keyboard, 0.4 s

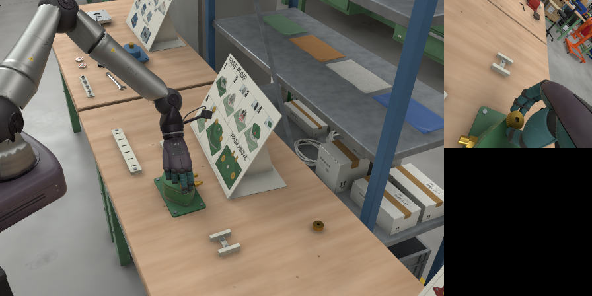R -98 845 990, 1 100 1, 24 1 -97, 22, tips 15 27 124, 24 64 125, 6 63 125, -10 43 56, -22 42 51. Base. Camera 927, 0 59 81, 100 -1 0

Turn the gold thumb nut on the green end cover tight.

> w1 e35 x15
